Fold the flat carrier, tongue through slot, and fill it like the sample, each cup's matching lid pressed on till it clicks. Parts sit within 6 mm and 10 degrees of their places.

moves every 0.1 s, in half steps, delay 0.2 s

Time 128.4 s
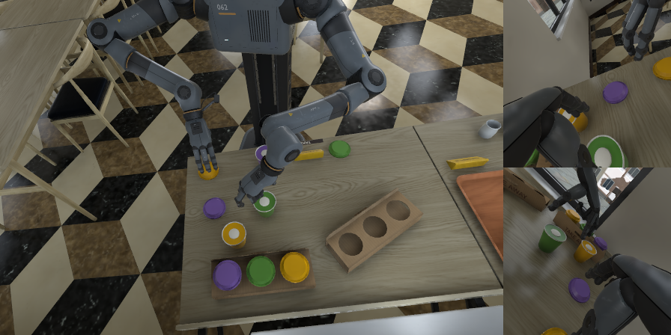C557 R442681389498599486524487404096t516487622i529605624m506607625r482607621e364611468 L484682351506600508588491547096t517513622i529398625m506393625r487459567e570640416

B500500500
hold
hold
hold
hold
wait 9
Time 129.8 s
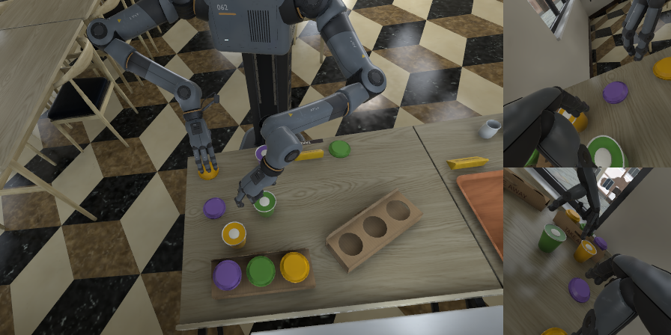C557 R441681389498599486524487404096t516487622i529605624m506607625r482607621e364611468 L484682351505600508588491547096t517513622i529397625m506393625r487459567e570640415

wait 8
L513508501495502503500t500496502i500501500m500502500
L526518502492504506500i500501500m500505500
L527530504491506508500i500499500
L521536503489506509500
L511532502493504507500
L504522499i500499499
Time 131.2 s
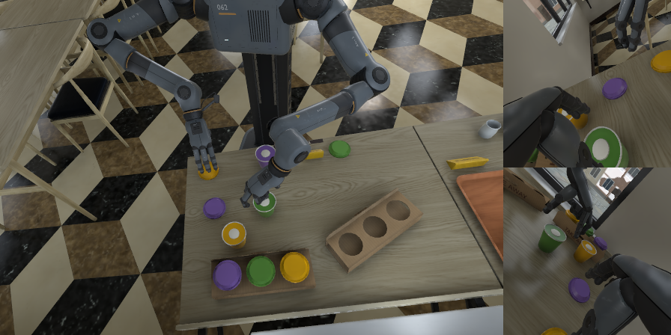C557 R442681389498599486524487404096t516487622i529605624m506607625r482607621e364611468 L488686351501600502590498544093t517509623i528401626m506398625r487459567e574642419

L500510500498500501500
hold
Li500496499
hold
L500502500
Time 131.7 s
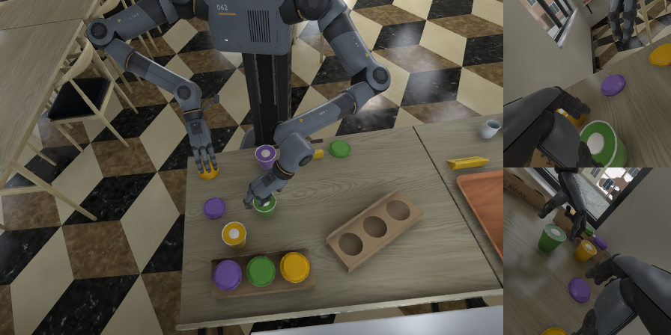C557 R441681389498599486524487404096t516487622i529605624m506607625r482607621e364611468 L489690351499600499590502543092t517509623i528402626m506398625r487459567e576644423

L501506497i500499500
L502514496
L502522496
L500530500t500495501i500502500m500502500
L498526501t500496501i500501500m500501500
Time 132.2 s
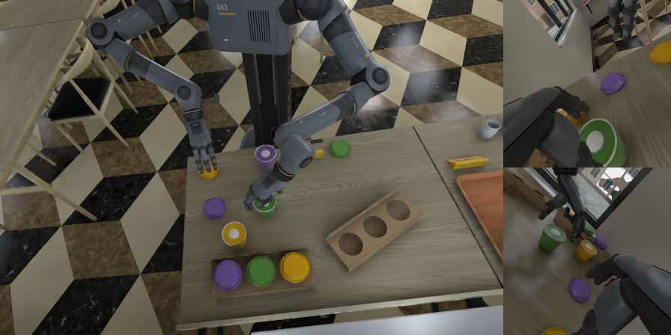C557 R441681389498599486524487404096t516487622i529605624m506607625r482607621e364611468 L489692351499600500590501543094t517509623i529398625m506398625r487459567e575644423

L500520500t500493501i500502500m500502500r500500499
L502510499t500496500i500503500m500504500r500501500
L500506500t500492500i499509500m500509500
Lt500492500i499510500m500511500r500500501
L500500500t500500499i500500499m500500499
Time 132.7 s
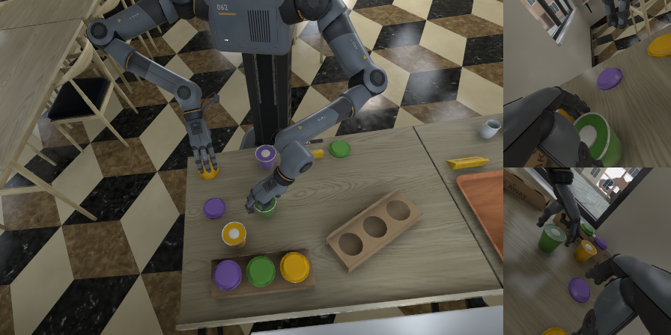C557 R441681389498599486524487404096t516487622i529605624m506607625r482607621e364611468 L489698351499600500590501543083t517501624i528403625m506402625r487460566e574646423

Lt500496500i501500500m500502500r500499499
Lt500491500i500502500m500504499r500500497
Lt500486500i500507501m500508500
Lr500500497
L500498500t501488500i500507500m500508500r500500497
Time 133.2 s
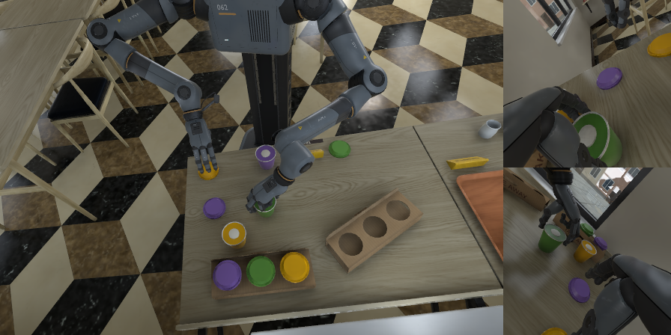C557 R442681389498599486524487404096t516487622i529605624m506607625r482607621e364611468 L489698351499600500590501543070t517495624i528408625m506408624r487460565e574646423

L503488501r500500497
L509476499r500500497
L524462493499494498500i500505500r500500497
L543450488502488499500
L561442483502482499500t500487500r500499497
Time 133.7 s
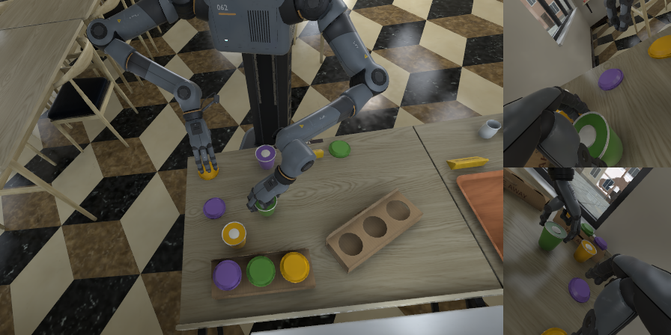C557 R441681389498599486524487404096t516487622i529605624m506607625r482607621e364611468 L490695350499600499590501544068t517494624i528410625m506409625r487460561e575645423

L575438479500478500500
L582438479500478500500
L580438480500480500500r500499499
L584444478500478500500
L589456475500478500500
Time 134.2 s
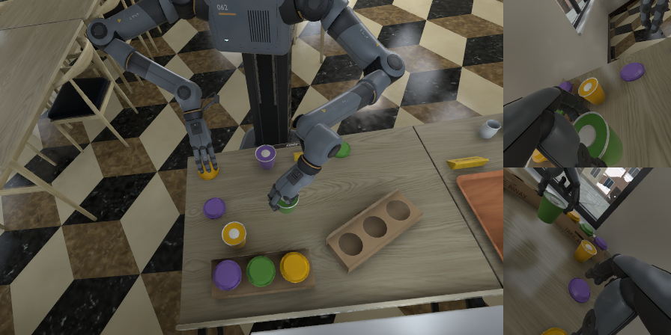C557 R442681389498599486524487404096t516487622i529605624m506607625r482607621e364611468 L509680345499600499581501559068t517494624i528410625m506409625r487459557e585638427

L595474473500478500500
L598490473502478499500
L600498474502478499500
L599498472499478498500
L599498472499480498500
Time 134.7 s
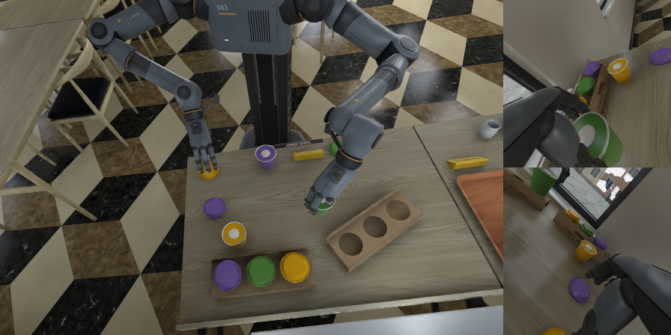C557 R442681389498599486524487404096t516487622i529605624m506607625r482607621e364611468 L533672339499600500567501574068t517494624i528410625m506409625r487458557e594630433

L599498472500480500500
L600498474500478500500
L598500473499478498500
L587512476499480498500
L572526481500482500500
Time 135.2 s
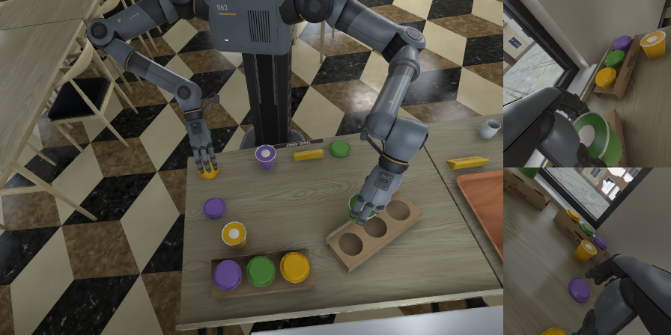C557 R442681389498599486524487404096t516487622i529605624m506607625r482607621e364611468 L563672330500600499549501587068t517494624i528410625m506409625r487458557e599626438

L541538489500484500500
L514544496499486498500
L500538500e497510502
L498522501
L500508500500498500500t502487500r500499500
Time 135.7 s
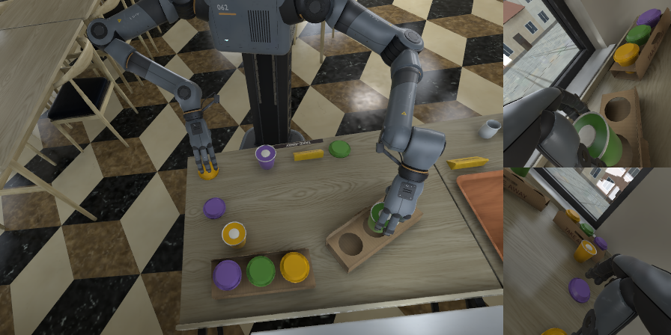C557 R442681389498599486524487404096t516487622i529605624m506607625r482607621e364611468 L573681328500600499538501592068t516494624i528410625m506409625r487458557e598629438

hold
L498498501
hold
hold
L501504502
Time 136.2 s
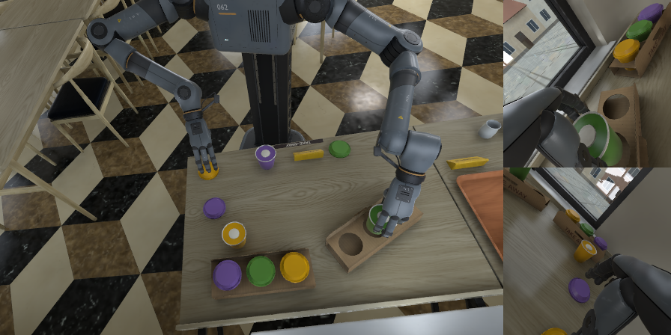C557 R442681389498599486524487404096t516487622i529605624m506607625r482607621e364611468 L573683328500600499537501593068t517494624i528410625m506409625r486457557e598629438

L502514503
L502526503
L501532502
L501536502
L500538500
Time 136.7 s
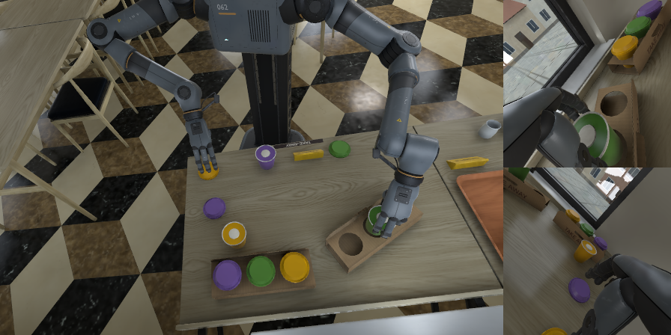C557 R442681389498599486524487404096t516487622i529605624m506607625r482607621e364611468 L573687328500600499537501593068t517494624i528410625m506409625r486457557e597631438

L498532501
L500524500
L500516500
L500510500t500491500i500504501m500505500
L500504500t500497500i500501500m500502500
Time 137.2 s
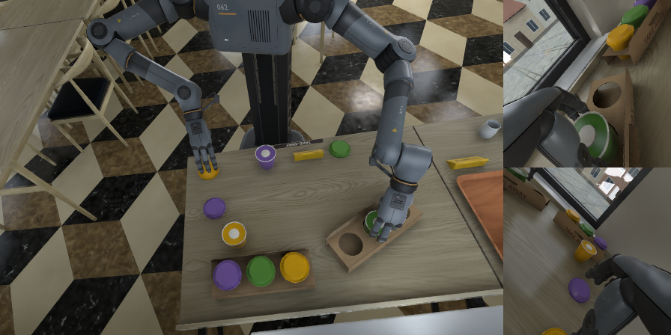C557 R442681389498599486524487404096t516487622i529605624m506607625r482607621e364611468 L574696328500600499537501593068t517494624i528410625m506409625r486457557e595635438

Lt500501500i500499500m500499500
Lt500501500i500499500m500499500
Lt500502500i500498500m500498500
Lt500502500i500498500m500497500
Lt500506500i501495500m500494500r500501501
Lt500508500i501495500r500501505
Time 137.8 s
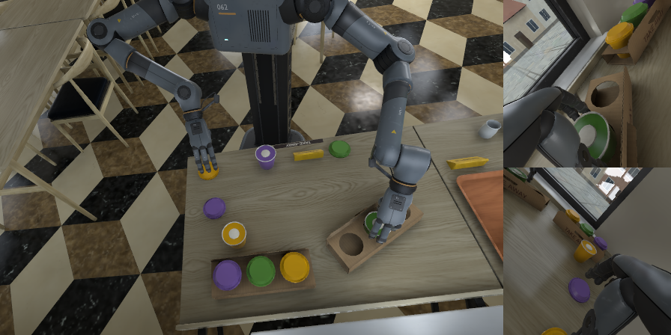C557 R442681389498599486524487404096t516487622i529605624m506607625r482607621e364611468 L574697328500600499537501593072t517497624i528408625m506408625r486457557e595635438

Lt500506500r500503507
Lr500502507
Lr500501505
hold
Lr500500502
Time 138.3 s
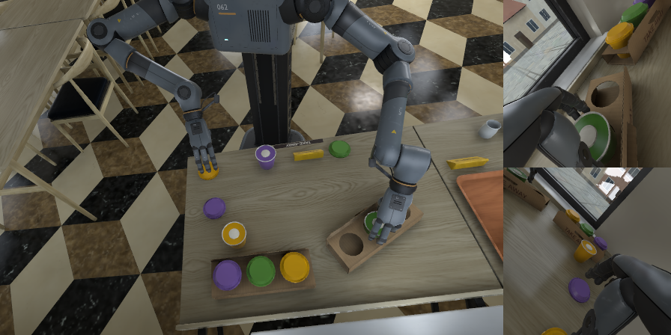C557 R442681389498599486524487404096t516487622i529605624m506607625r482607621e364611468 L574697328500600499537501593086t517505624i528402625m506402625r487460563e595635438

hold
hold
L498486501
L498472501
L488454501500504500500
L472444502500506500500t500503500i500496500m500496500
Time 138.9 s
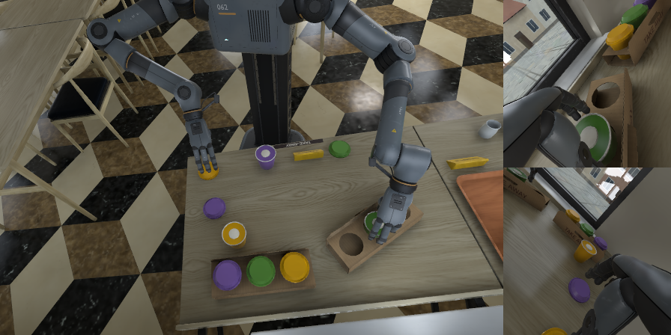C557 R442681389498599486524487404096t516487622i529605624m506607625r482607621e364611468 L573695328500600499537501593086t517505624i528402625m506402625r487460567e595635438

L441454498500512500500
L412472498500516500500
L395482498500518500500t500501500
L394486496500516500500
L395486498500516500500
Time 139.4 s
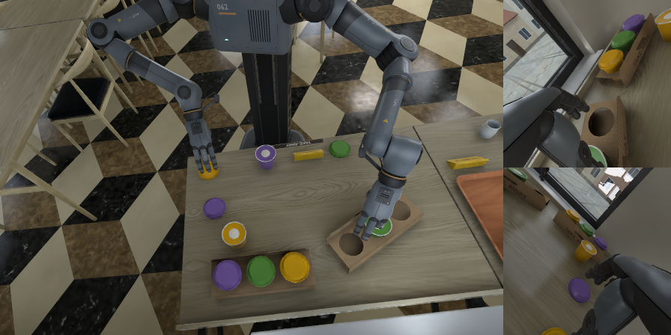C557 R442681389498599486524487404096t516487622i529605624m506607625r482607621e364611468 L559685328500600499546501589093t517508623i529398625m506398625r487460567e595632436

L395486498500518500500
L395490498500518500500
L395496498500518500500
L395498498501518502500
L395498498501518502500
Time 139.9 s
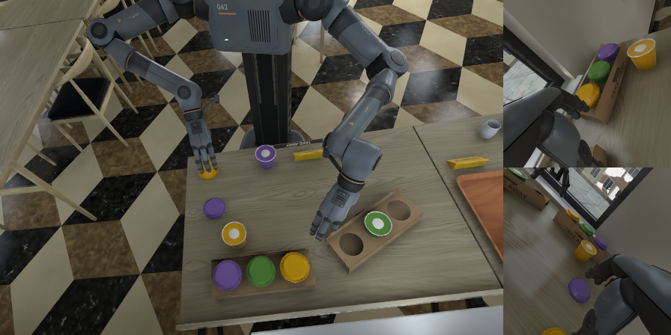C557 R442681389498599486524487404096t516487622i529605624m506607625r482607621e364611468 L531682327500600499559501580093t517508623i529398625m506398625r487460567e587636427

L395500498498518501500
L395502498498516501500
L397506497500516500500
L397512497500518500500
L396516499498518501500
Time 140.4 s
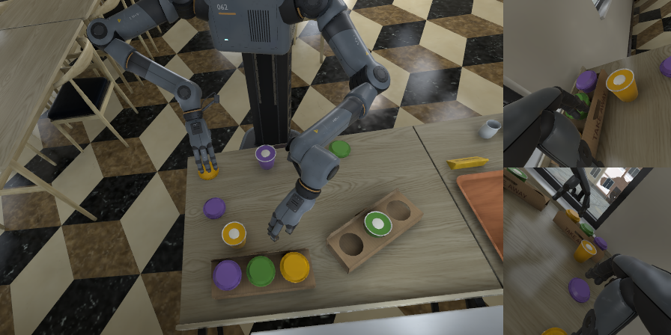C557 R442681389498599486524487404096t516487622i529605624m506607625r482607621e364611468 L502682326499600499572501570093t517508623i529398625m506398625r487460567e572639417

L398518498498516501500
L404516497500516500500
L412514498500516500500
L427514498498512501500
L444516499498508501500
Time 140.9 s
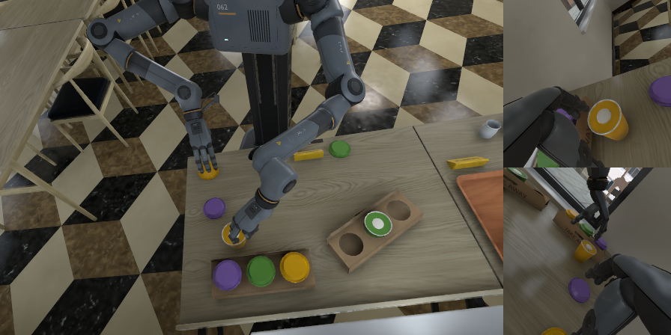C557 R441681389498599486524487404096t516487622i529605624m506607625r482607621e364611468 L476686325500600500582500557093t517508623i529398625m506398625r487460567e553640408

L466516499498506501500
L481512501
L493506500
L498502501500500500500
L500500500
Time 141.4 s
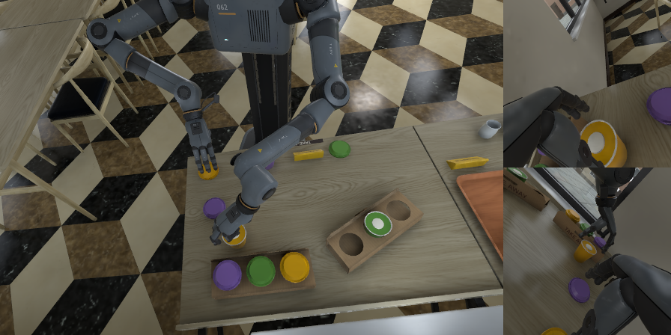C557 R441681389498599486524487404096t516487622i529605624m506607625r482607621e364611468 L464690325499600499585501552093t517508623i529398625m506398625r487460567e542639406

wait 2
L502506499
L502514496
L502524496
L501528497t500497500i500503500m500502500
L500526500t500498500i500501500m500501500
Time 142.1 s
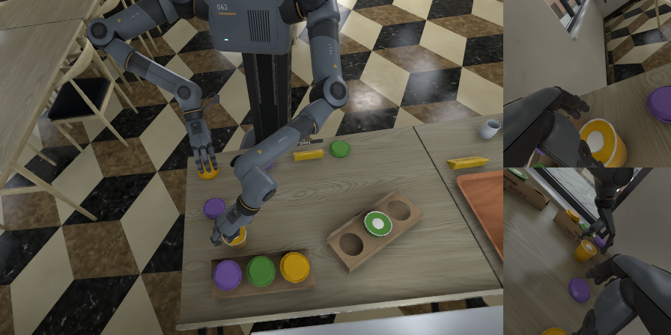C557 R442681389498599486524487404096t516487622i529605624m506607625r482607621e364611468 L465692324499600499585501552093t517508623i529398625m506398625r487460567e541639406

L501520502t500494501i500503500m500503500r500500499
L499512503t500496500i500503500m500504500r500499500
Lt500491500i499509500m500509500r500500501
L500500500t500491500i499511500m500512500r500500501
Lt500498500i500501500m500502500r500501500
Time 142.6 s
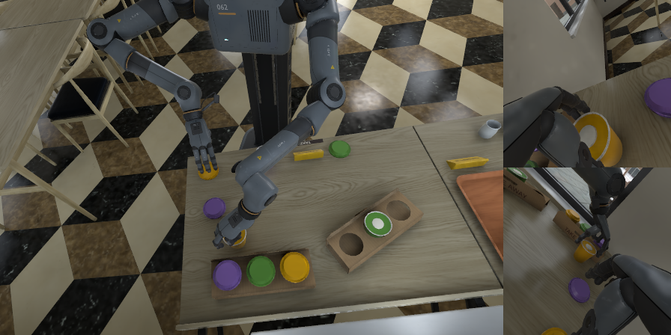C557 R441681389498599486524487404096t516487622i529605624m506607625r482607621e364611468 L465698324499600499585501552085t517503624i528402625m506401625r487460566e539641407

Lt499500500i500498500m500501500
Lt500496500i500501500m500501500r500500499
Lt500490500i500505500m500505500r500500497
Lt500486500i499507500m500507499
L500498500t500488500r500500497
L504488499t500488500i500507500m500508499r500500497
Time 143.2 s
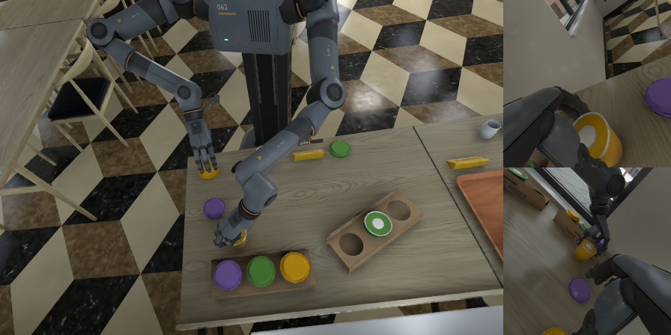C557 R442681389498599486524487404096t516487622i529605624m506607625r482607621e364611468 L465698324499600499585501552069t517495624i528409625m506409625r487460565e539641407

L513476501500498500500t501487500r500500497
L532464505500496500500r500500497e543494500
L555456507500492500500r500500497e565496504
L579452510500488500500
L592452511501488502500r500499498
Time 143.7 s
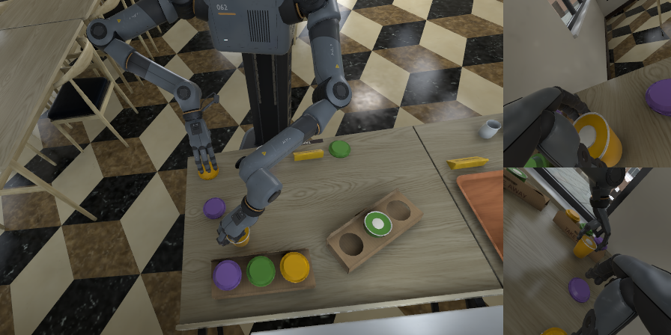C557 R441681389499599486524487404096t516487622i529605624m506607625r482607621e364611468 L471691325499600499584501555068t517495624i527411625m506410624r487460560e547640407

L597450512501486502500
L598450514500486500500
L600450513502486499500r500499498
L599452511502486499500
L602458512500486500500
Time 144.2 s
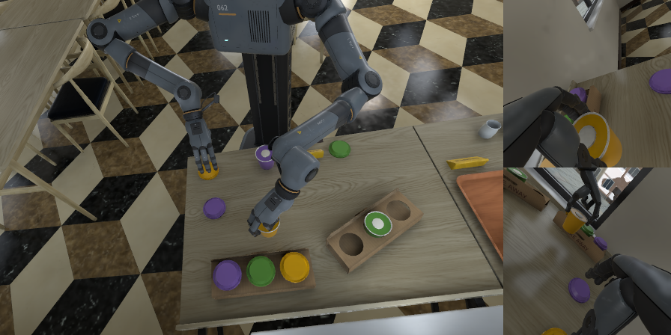C557 R442681389499599486524487404096t516487622i529605624m506607625r482607621e364611468 L494680328499600499577502564068t517495624i527411625m506410624r487459558e566639413

L604468512500486500500
L605482514502486499500
L607492513502486499500
L608498514500486500500
L610500513500486500500
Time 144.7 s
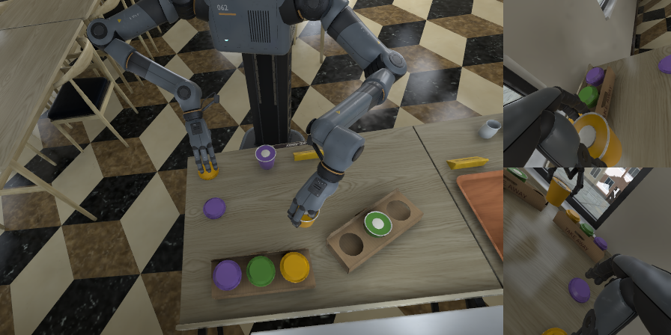C557 R442681389499599486524487404096t516487622i529605624m506607625r482607621e364611468 L521672331499600499568501574068t517495624i527411625m506410624r487458556e584635423

L610500513502486499500e547470548
L610498513502486499500e543468546
L608498514500486500500e537472545
L607500513500486500500e532476544
L609498512500486500500e527474540
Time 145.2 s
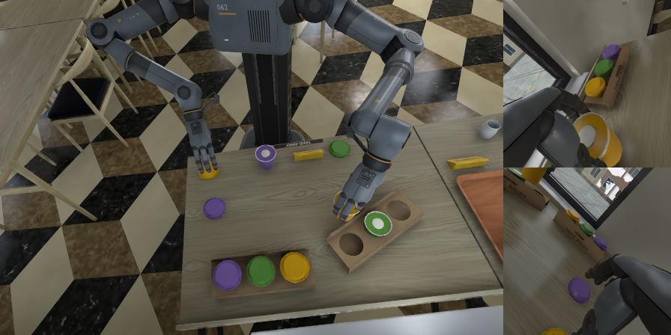C557 R442681389499599486524487404096t516487622i529605624m506607625r482607621e364611468 L551672335499600499557501582068t517495624i527411625m506410624r487458556e597628436

L608498514502486499500
L608498514502486499500
L605502514500486500500
L597510512500486500500
L582522511502488499500
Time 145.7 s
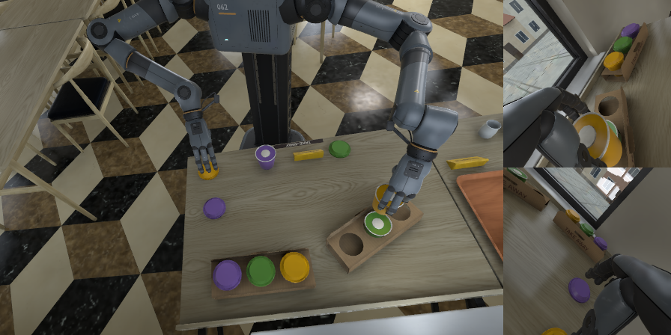C557 R442681389498599486524487404096t516487622i529605624m506607625r482607621e364611468 L580672339499600499546501589068t517495624i527411625m506410624r487458556e604622447

L548538507502490499500
L518548502499492498500
L500540500
L498524501
L498508501500498500500
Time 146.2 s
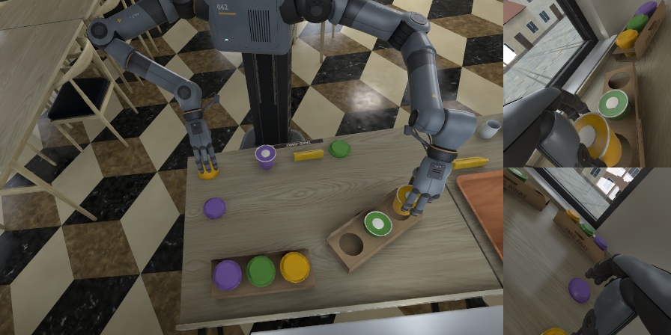C557 R442681389498599486524487404096t516487622i529605624m506607625r482607621e364611468 L594681341499600499538501592068t517495624i527411625m506410624r487458556e605624451

L498502501
hold
hold
L500504500
L502512499
L502524499
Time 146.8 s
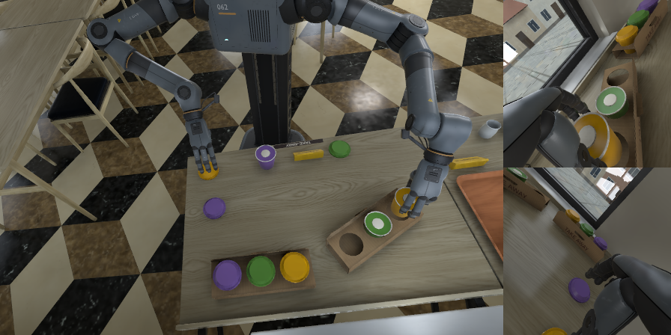C557 R442681389498599486524487404096t516487622i529605624m506607625r482607621e364611468 L594683341499600499537501593068t517495624i527411625m506410624r487458556e605626451

L501532502
L500536500
L500536500
L500532500
L498524501
